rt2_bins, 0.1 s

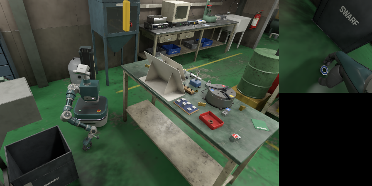R 489 27 15, -1 0 -100, 71 -71 -1, 48, tips 15 15 125, 24 79 125, 6 78 125, -10 40 66, -22 39 60. Base. Camera 1679 433 1618, -81 8 -58, 6 100 6

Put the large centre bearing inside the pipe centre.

0 128 128 128 128 128 128 134 128 130 128 128 126 128 128 126 128 128 128 128 128 128 128 128 128 128
